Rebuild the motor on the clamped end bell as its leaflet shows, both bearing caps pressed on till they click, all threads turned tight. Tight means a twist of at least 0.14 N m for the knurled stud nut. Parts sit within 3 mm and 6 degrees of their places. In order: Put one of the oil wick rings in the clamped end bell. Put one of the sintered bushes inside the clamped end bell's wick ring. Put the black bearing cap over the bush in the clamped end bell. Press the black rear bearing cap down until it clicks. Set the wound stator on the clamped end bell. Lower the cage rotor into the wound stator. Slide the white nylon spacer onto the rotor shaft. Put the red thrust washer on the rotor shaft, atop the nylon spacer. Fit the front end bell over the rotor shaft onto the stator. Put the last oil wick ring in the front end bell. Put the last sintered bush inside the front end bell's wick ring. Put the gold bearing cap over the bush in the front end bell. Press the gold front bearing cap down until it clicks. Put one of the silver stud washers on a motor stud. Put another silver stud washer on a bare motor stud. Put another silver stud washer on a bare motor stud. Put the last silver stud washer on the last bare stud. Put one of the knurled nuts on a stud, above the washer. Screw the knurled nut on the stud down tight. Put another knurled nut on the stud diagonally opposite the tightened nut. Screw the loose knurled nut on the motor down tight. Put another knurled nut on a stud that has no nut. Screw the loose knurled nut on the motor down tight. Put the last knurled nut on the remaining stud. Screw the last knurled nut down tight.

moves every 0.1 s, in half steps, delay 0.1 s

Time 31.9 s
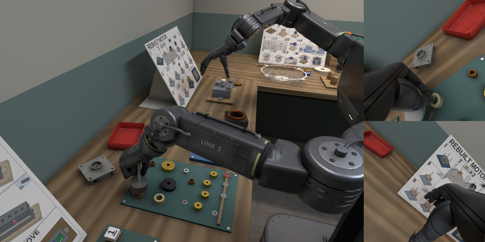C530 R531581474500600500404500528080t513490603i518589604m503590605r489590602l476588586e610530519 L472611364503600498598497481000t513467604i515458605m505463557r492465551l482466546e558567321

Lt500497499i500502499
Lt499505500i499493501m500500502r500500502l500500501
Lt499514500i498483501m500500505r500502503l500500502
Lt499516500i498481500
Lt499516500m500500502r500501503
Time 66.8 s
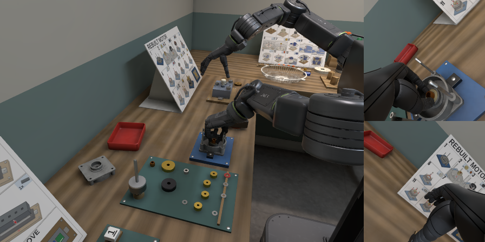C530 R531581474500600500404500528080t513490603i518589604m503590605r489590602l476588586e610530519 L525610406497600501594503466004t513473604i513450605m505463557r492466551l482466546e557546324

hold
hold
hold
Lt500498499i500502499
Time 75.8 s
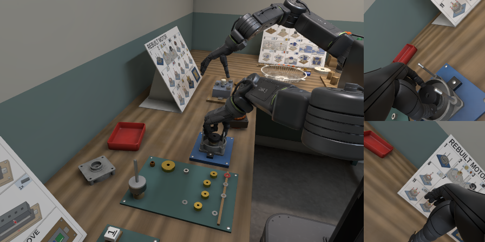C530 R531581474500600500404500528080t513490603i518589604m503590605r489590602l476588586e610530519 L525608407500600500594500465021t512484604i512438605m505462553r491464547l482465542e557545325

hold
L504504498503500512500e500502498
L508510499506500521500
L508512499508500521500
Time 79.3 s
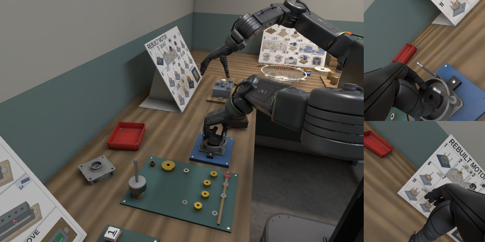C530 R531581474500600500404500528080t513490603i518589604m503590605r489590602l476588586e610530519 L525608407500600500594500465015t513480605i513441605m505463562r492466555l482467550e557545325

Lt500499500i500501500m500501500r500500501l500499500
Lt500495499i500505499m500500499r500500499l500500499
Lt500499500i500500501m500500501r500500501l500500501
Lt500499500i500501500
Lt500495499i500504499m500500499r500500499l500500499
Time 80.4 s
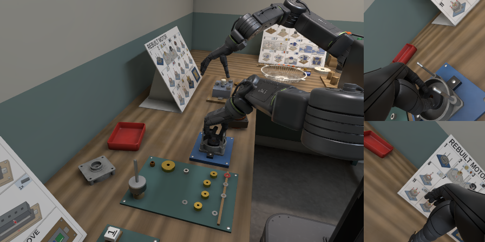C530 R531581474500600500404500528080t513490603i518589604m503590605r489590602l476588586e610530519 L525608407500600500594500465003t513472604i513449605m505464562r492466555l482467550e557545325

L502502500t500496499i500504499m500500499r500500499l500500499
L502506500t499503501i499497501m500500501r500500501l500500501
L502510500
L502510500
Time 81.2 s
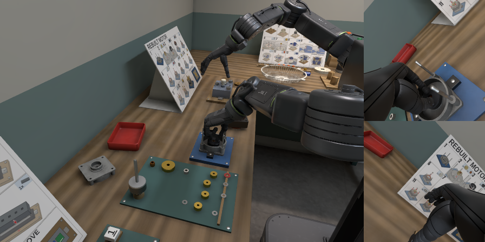C530 R531581474500600500404500528080t513490603i518589604m503590605r489590602l476588586e610530519 L525609407499600500594501465003t513472604i513450605m505464562r492466556l482467550e557545325

Lt500503501
hold
Lt500504501i499496501
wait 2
L500504498t500510501i499490500
L500496498t500511501i499489500
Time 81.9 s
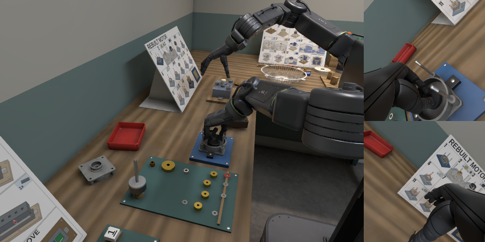C530 R531581474500600500404500528080t513490603i518589604m503590605r489590602l476588586e610530519 L525609407499600500594501465003t512472604i513449605m505464562r492466556l482467550e557545326

L498480498t500512501i499488500
L500462496t500511500
L500450496t500502500i500502500
L500452496t500497499i500505500
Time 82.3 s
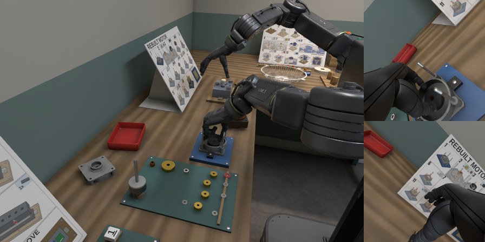C530 R530581474500600500404500528080t513490603i518589604m503590605r489590602l476588586e610530519 L524607407500600500594500465019t513482605i512438605m505464562r492466556l482467550e557544325

L500466498t500495500
Lt500496500
hold
hold
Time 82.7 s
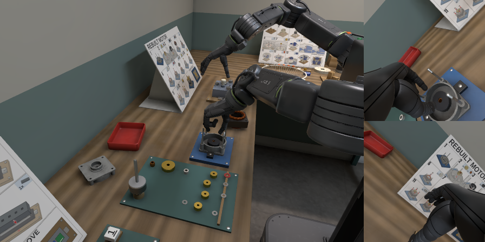C530 R531581474500600500404500528080t513490603i518589604m503590605r489590602l476588586e610530519 L524601406500600500594500465014t513479605i512442605m505464562r492466556l482467550e558541324

Li500501500
hold
Li500499501m500500501
Lt500507501i500491502m499499510
Lt500519501i503480501m498490527
Lt500528500i506473499m498467540
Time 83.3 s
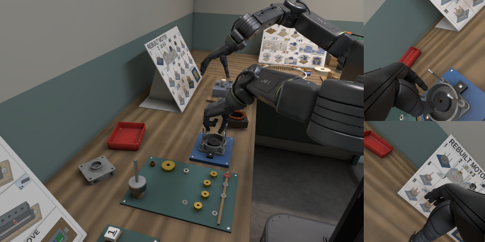C530 R531581474500600500404500528080t513490603i518589604m503590605r489590602l476588586e610530519 L524601406500600500594500465015t513479605i512440606m505464565r492466556l482467550e558541324

Lt500526497i506478497m500450532
Li505486497m501461516
Lm502474502
hold
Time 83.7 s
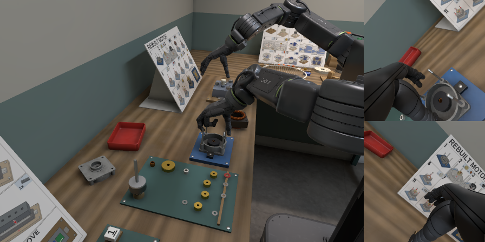C530 R531581474500600500404500528080t513490603i518589604m503590605r489590602l476588586e610530519 L524601406500600500594500465080t513509603i519414605m504418605r492466556l482467550e558541324

Lt500501500m501494500
hold
hold
hold
R509496491500496500500 L500484498
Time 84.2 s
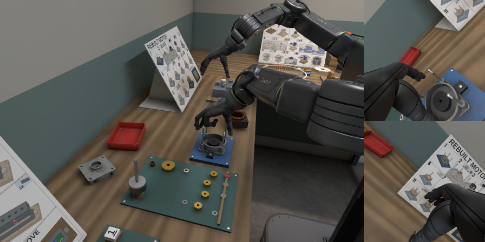C530 R531581474500600500404500528080t513490603i518589604m503590605r489590602l476588586e610530519 L524601406500600500594500465081t513511603i519414605m506410605r492466556l482467550e558541324

R516496482500492500500 L498470496t500492501i500501500m500503500
R526506466500488500500 L493448491502498500500t500486501i500507500m500509500e513476487
R537522454500486500500 L484436480506498499500t500484501i501510500m500512500
R549544437500486500500 L460430458519496496500t500486500m500512500
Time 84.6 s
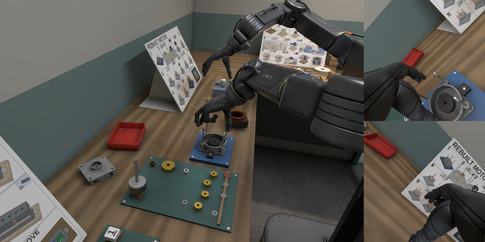C530 R533582471500600500403500523080t513490603i518589604m503590605r489590602l476588586e610530519 L523596405500600501594501465071t513501604i519419606m505416605r492466556l482467550e559540323

R560560422500486500500 L435436431529492493500t500486500i500508499m500512500
R565572412500486500500e470512481 L415454409535490490500t500486500i500510500m500512500
R568578410500486500500e462514476 L402472395539490490500t500486500i500511500m500512500
R560572424498486500500 L397488391539490490500t500490500i500512500m500512500
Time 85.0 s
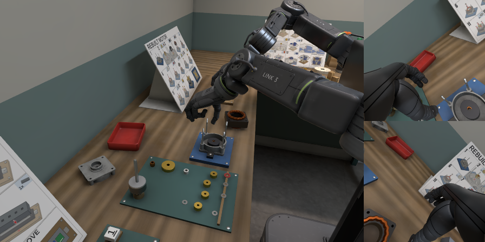C530 R542591458500600501401500516080t513490603i518589604m503590605r489590602l476588586e607532518 L513586395504599516595501469041t513485604i520431606m505431605r492466556l482467550e566541314

R549562439498486500500 L395494391541490492500t500498500i500512500m500512500
R534552459498486500500 L395496391541488492500t500498500i500506500m500505500
R523542474500486500500 L395496391539488492500t500498500i500505500m500505500
R513526487 L395496391539488492500t500496499i500502499m500501499r500500499l500500499
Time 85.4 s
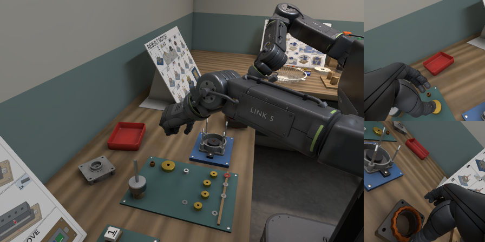C530 R550603448500600500400499507080t513490603i518589604m503590605r489590602l476588586e601536514 L493585376509591541597501475023t513478604i520443606m505442605r492466556l482467550e571549305

L398498395539488492500t500499500i500502500m500502500r500500499e478528518
L411502408541488492500t500499500i500502500e473526525
L427508424539490492500t500496499i499504499m500503499r500500499
R502500502 L449516447533492495500t500499500i500501500m500501500r500500501l501500501
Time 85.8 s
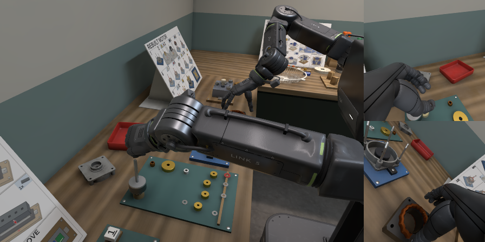C530 R550604447500600500400500505080t513490603i518589604m503590605r489590602l476588586e600537514 L479585362511580559598500481019t513476604i520445605m505444605r492466555l482467549e569553307

L467520464522494496500t500501500i500499500r500500501
L484516482514494497500
L495508493506496499500
hold
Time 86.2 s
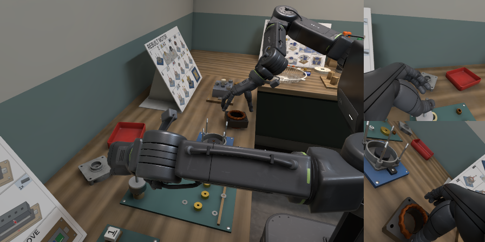C530 R550604447500600500400500505080t513490603i518589604m503590605r489590602l476588586e600537514 L473588356511571570599500484018t513476604i520445605m505445605r492466556l483467550e565557311

hold
hold
hold
hold
L504496502
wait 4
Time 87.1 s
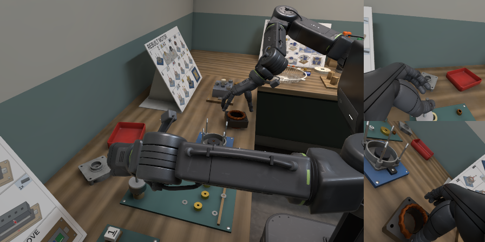C530 R550604447500600500400500505080t513490603i518589604m503590605r489590602l476588586e600537514 L473588356511571570599500485019t513476604i520445605m505445605r492466556l483467550e565557311

Ri501500500r500493501l500499501
Rm501500500r500468497l501483506
Ri502500500m502500500r501447476l505456499
Rr502453458l506447476
Rr502475461l504463460
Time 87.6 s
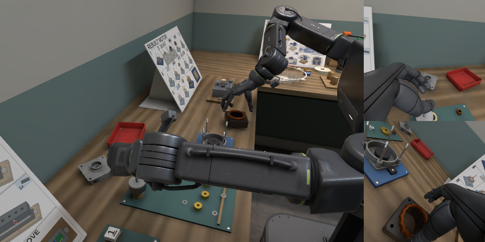C530 R550604447500600500400500505080t513490603i519589604m505590605r491547591l479558591e600537514 L473588356511571570599500485019t513476604i520445605m505445605r492466556l483467550e565557311

Rr500495476
Rr500499493l500500485
Rr500500495l501501495
R502506502l501500498
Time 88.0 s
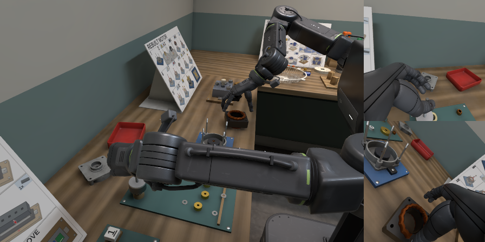C530 R550604447500600500400500505080t513489603i520589604m505590605r491533558l482533552e600537514 L473588356511571570599500485019t513476604i520445605m505445605r492466556l483467550e565557311

R504518502
R504530502l500500499
R504538500e488520497
R502540500498502500500e487520493
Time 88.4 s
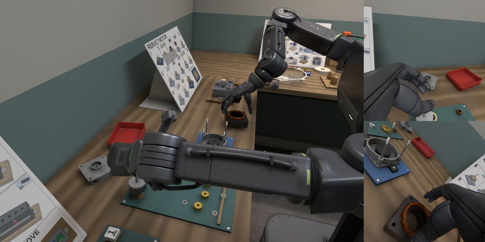C530 R550608447500600500400500505080t513489603i520589604m505590605r492534556l482533550e600539514 L473588356511571570599500485019t513476604i520445605m505445605r492466556l483467550e565557311

R502534500
R502522500
R504512502500500500500
hold
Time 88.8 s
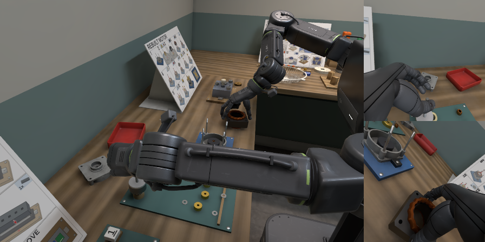C530 R550613447500600500400500506080t513489603i520589604m505590605r492534556l482533550e598541513 L473588356511571570599500485019t513476604i520445605m505445605r492466556l483467550e565557311

hold
Rt500505501i500492501m500495500
hold
Rm500495500
Rt500506500i500501500m500495500
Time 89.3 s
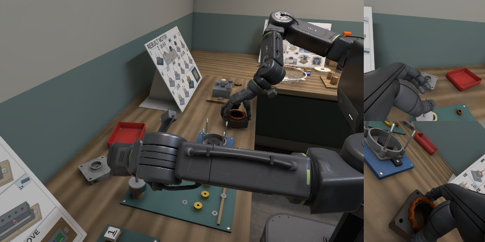C530 R550613447500600500400500505079t513493604i520584605m505586605r492534556l482533550e598542513 L473588356511571570599500485019t513476604i520445605m505445605r492466556l483467550e565557311

Rt500501500m500495500
Rm500499500
Rt500512502i500490501m500495500r500500499l500500499
Rt501525502i499485502m500488500r500500497l500500498
Rt501535499i499481501m500483499l501500498
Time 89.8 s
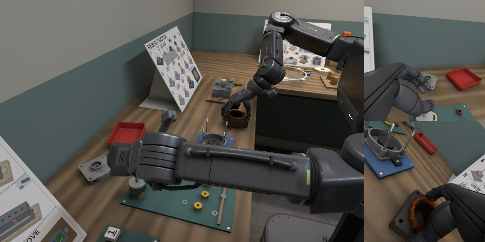C530 R550613447500600500400500505075t513496604i520583605m505583605r492533555l482533550e598542513 L473588356511571570599500485019t513476604i520445605m505445605r492466556l483467550e565557311

Rl501500498
Rm500483499r500500498l501500498
Rr500500498
Rr500500498l500500498
hold
Rr500500498l500500498
hold
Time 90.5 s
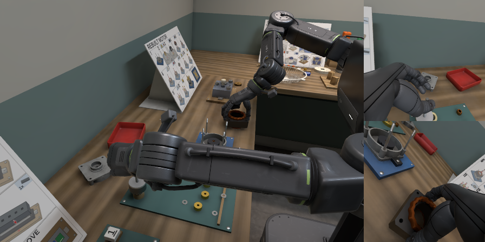C530 R551613447500600500400500506072t513498605i520583605m505583605r492533550l482533545e598542513 L473588356511571570599500485019t513476604i520445605m505445605r492466556l483467550e565557311

hold
Rr500501498l500501498
R502498500
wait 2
R502486500500502500500r500501499l500501500
R502476500500506500500
R500458498500508500500
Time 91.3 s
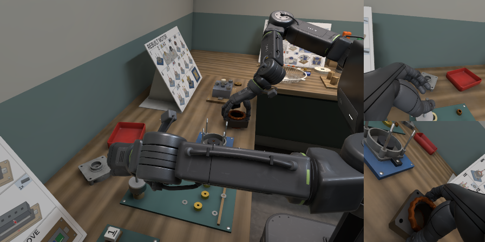C530 R551613447500600500400500506072t513498605i520583605m505583605r492534548l482535543e598542513 L473588356511571570599500485019t513476604i520445605m505445605r492466556l483467550e565557311

R500442496500510500500
R493418485500510500500e503440474
R485406470500510500500i499482501r499501499e498422458
R471406451500510500500e489410433
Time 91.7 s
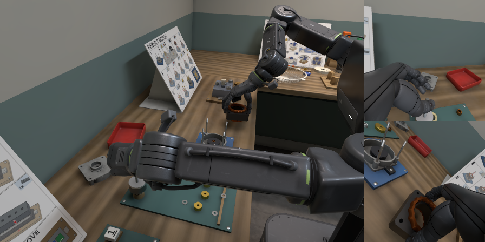C530 R549602445501600500401501512072t513498605i520583605m505583605r492535547l482535543e598533510 L473588356511571570599500485019t513476604i520445605m505445605r492466556l483467550e565557311

R462416436500510500500e481418416
R454432423500510502500e469440406
R448444414500510502500e468452396
R447452410500508502500e469460390
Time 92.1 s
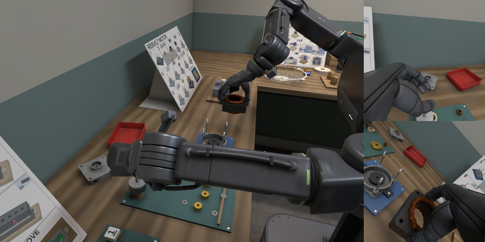C530 R543591435501600500402501518072t513498605i520583605m506583605r491536547l482535543e596523500 L473588356511571570599500485019t513476604i520445605m505445605r492466556l483467550e565557311

R445454410500508502500e469472390
R445456408500510502500e469488394
R445462410500510502500
R450480414498510502500e461534412
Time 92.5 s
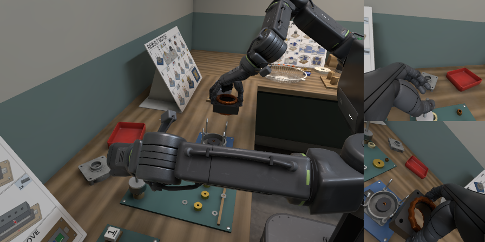C530 R532584418501600501403501523072t513498605i520583605m506583605r491536547l482535543e589518478 L473588356511571570599500485019t513476604i520445605m505445605r492466556l483467550e565557311

R455502425498508502500t502532498m499483499e455558427
R469520445e457570451
R481532468e464568474
R491532485e475558491
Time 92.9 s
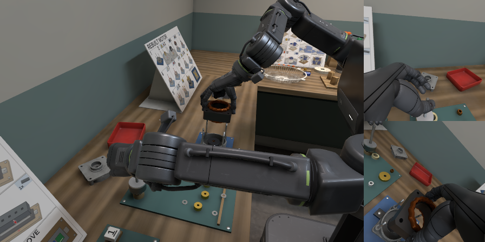C530 R525586407501600500404501527072t513498604i520583605m505583605r491536547l482535543e583528468 L472588356511571570599500485019t513476604i520445605m505445605r492466556l483467550e565557311

R498526496e482544498
R502514500
hold
hold
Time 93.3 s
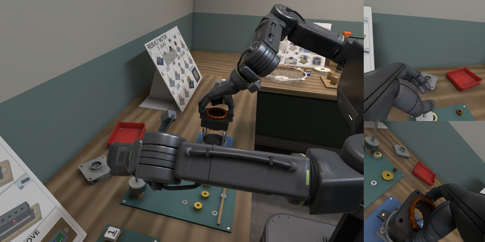C530 R525590406500600500404501527072t513498604i520583605m505583605r491536547l482535543e581533468 L472588356511571570599500485019t513476604i520445605m505445605r492466556l483467550e565557311

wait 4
R504494502
hold
hold
R504498502502500500500
R504502500
R504504500
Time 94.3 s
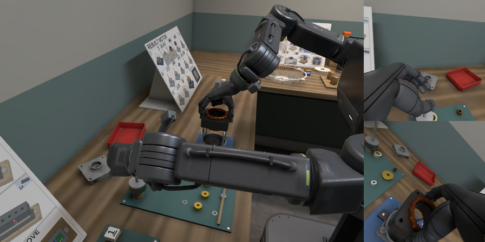C530 R525590407500600500404500527072t513498604i520583605m505583605r491536547l482535543e581533469 L472588356511571570599500485019t513476604i520445605m505445605r492466556l483467550e565557311

R504504500502500500500t500532499
R504504500
R504502502
R504500502
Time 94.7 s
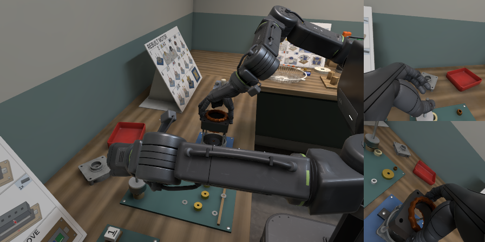C530 R525592407500600501404500527072t513497604i520582605m505583605r491536547l482535543e580534468 L472588356511571570599500485019t513476604i520445605m505445605r492466556l483467550e565557311

hold
hold
R504496500
hold
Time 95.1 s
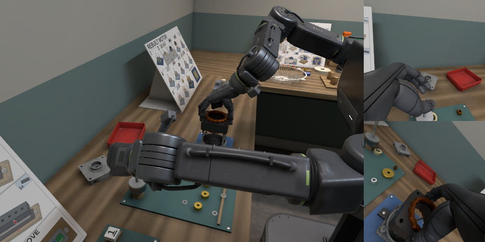C530 R525592407500600501404500527072t513497604i520582605m505583605r491536547l482535543e580534468 L472588356511571570599500485019t513476604i520445605m505445605r492466556l483467550e565557311

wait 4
R506494501
hold
hold
R504502500
R504510500
R504520500
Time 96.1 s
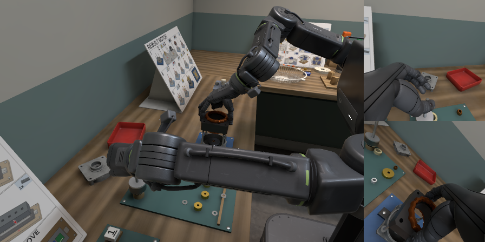C530 R525593407500600501404500527072t513498605i520583605m505583605r491536547l482535543e580535468 L472588356511571570599500485019t513476604i520445605m505445605r492466556l483467550e565557311

R504526500e490530499
R504530500e488540501
R506534501e488542501
R506534501e490540501
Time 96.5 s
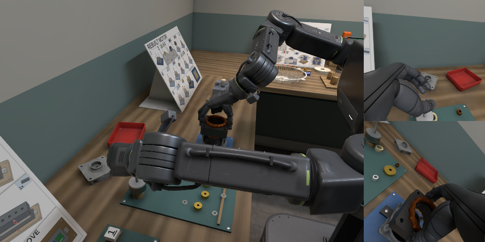C530 R525597406500600501404500527072t513498605i519583605m505583605r491536547l482535543e579538468 L472588356511571570599500485019t513476604i520445605m505445605r492466556l483467550e565557311

R506532501e492538501
R504526500e492536499
R504520500e494532501
R504512500
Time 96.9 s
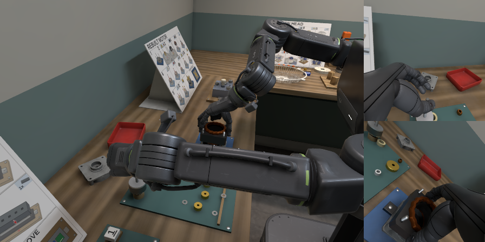C530 R525603406500600501404500527072t513498605i519583605m505583605r491536547l482535543e578544469 L472588356511571570599500485019t513476604i520445605m505445605r492466556l483467550e565557311

R504506500
R504502500
R504504500t500523501i500486502m501487500
Rt500508501i500495501m500496500
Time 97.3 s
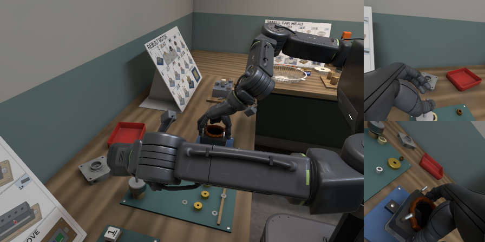C530 R525606406500600501404500527072t513498605i519583605m505583605r491536547l482535543e577547469 L472588356511571570599500485019t513476604i520445605m505445605r492466556l483467550e565557311

Rt500499500i500501500m500501500
Rt500499500i500501500m500501500
Rt500498500i500501500m500502500
Rt500498500i500502500m500502500
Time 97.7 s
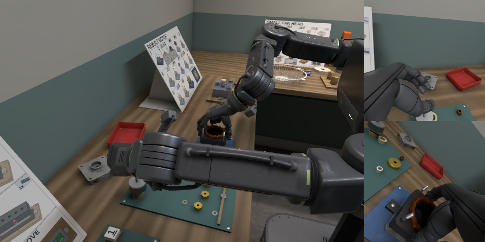C530 R525606406500600501404500527078t513495604i519586604m505586605r491536547l482535543e577547469 L473588356511571570599500485019t513476604i520445605m505445605r492466556l483467550e565557311

R504498502t500495499i500505499m500505500r500499501l500500501
Rr501498503l500500502
Rt500496499i500502500m500503500r500499505l501498504
Rl500499503
Ri500499501m501500500r500500502l501498503
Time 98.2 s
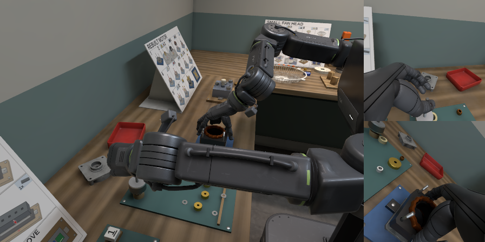C530 R525606406500600501404500527080t513490603i520591604m505590605r492534551l482534546e577547469 L473588356511571570599500485019t513476604i520445605m505445605r492466556l483467550e565557311

Rr500500502l501499502
Rl501499502
Rr500500502
Ri501500500r500500502l500500501
Rl500500501
Rr500500502l500500501
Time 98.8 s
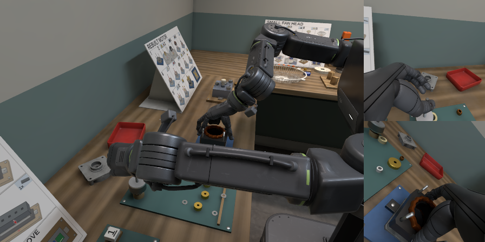C530 R525606406500600501404500527080t513489603i520589604m506590605r492534555l482533549e577547469 L473588356511571570599500485019t513476604i520445605m505445605r492466556l483467550e565557311

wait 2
R504488502
R504474502
R507454509e505474507
R510438517e511458515
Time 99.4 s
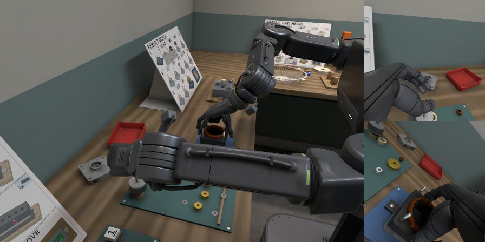C530 R525604406500600501404500527080t513489603i520588605m506590605r492534556l482533550e577546469 L473588356511571570599500485019t513476604i520445605m505445605r492466556l483467550e565557311

R522426540500496500500e522432538
R534420564500494500500e538406558
R545430589500492500500e557390576
R555446606500492500500e572386582
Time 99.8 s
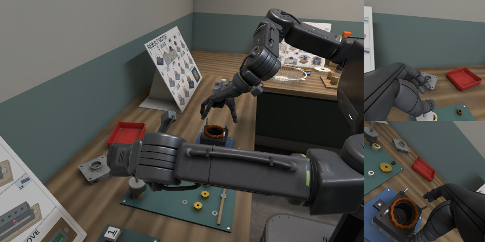C530 R529592413500600501403499525080t513489603i520588605m506590605r492534556l482533550e580536475 L472588356511571570599500485019t513476604i520445605m505445605r492466556l483467550e565557311

R561462615500492498500e579406591
R562470619498492498500e580436601
R562472621498492498500
R562474621500492498500
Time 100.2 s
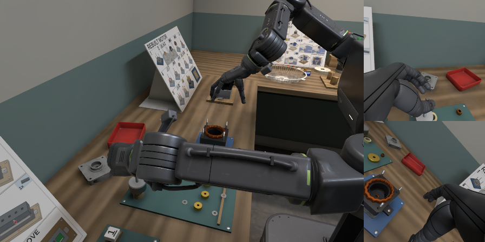C530 R538586431499600500402499520080t513489603i520588605m506590605r492534556l482533550e593520490 L473588356511571570599500485019t513476604i520445605m505445605r492466556l483467550e565557311

R562474621500492498500
R562474619500492498500e596506606
R559476613500492498500
R554478602500492498500
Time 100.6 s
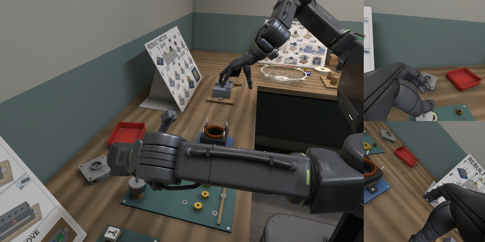C530 R548581453499600500401499515080t513489603i520588605m506590605r492534556l482533550e612519513 L473588356511571570599500485019t513476604i520445605m505445605r492466556l483467550e565557311

R546482585500492498500
R535486566500492498500
R522492540
R512496521
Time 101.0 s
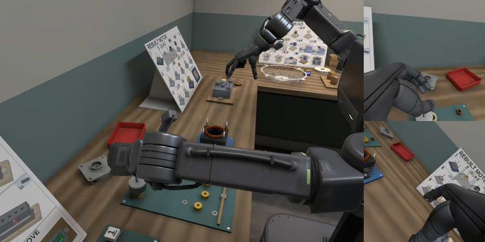C530 R554578464500600500401500511080t513489603i520588605m506590605r492534556l482533550e622522522 L473588356511571570599500485019t513476604i520445605m505445605r492466556l483467550e565557311

hold
hold
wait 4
R500500502
hold
